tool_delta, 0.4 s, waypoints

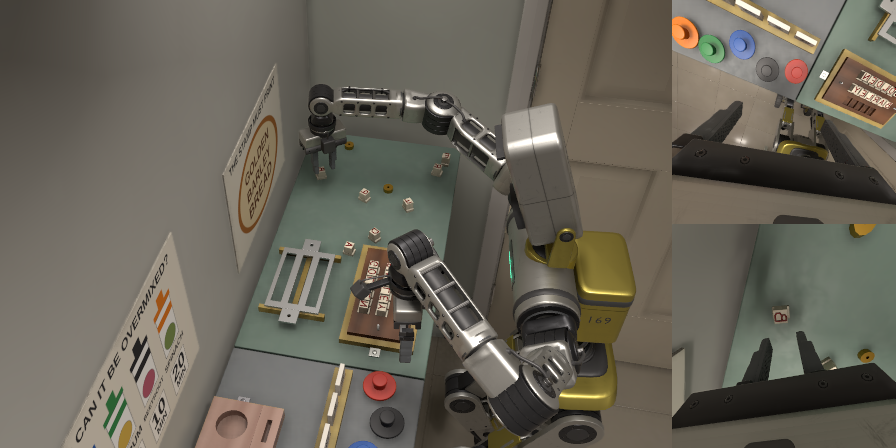R -51 1320 1508, 1 100 -1, 92 0 40, 35. L 107 1139 848, 0 100 0, 4 0 100, 110. Base. Camera 1382, -1 71 70, 100 2 0

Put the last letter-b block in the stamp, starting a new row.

R528502510500501517500 L500500500 B500500500
